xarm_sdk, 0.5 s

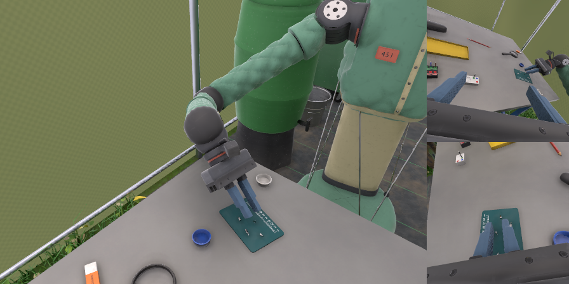R 868 -217 49, 27 71 -65, 93 -36 0, 17. L 745 181 184, 71 -62 -32, -58 -78 24, 110. Camera 1292 -79 563, -70 -38 -60, -48 88 0
right.set_servo_cartesian([867.8, -217.4, 48.8, 180.0, -49.3, 69.0])
right.set_gripper_position(130)
left.set_servo_cartesian([744.9, 181.2, 184.5, 143.4, -66.3, -2.2])
left.set_gripper_position(850)

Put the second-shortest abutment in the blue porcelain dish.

right.set_servo_cartesian([886.3, -184.8, 20.7, 180.0, -49.2, 69.0])
left.set_servo_cartesian([745.6, 181.8, 183.8, 143.4, -66.4, -2.3])
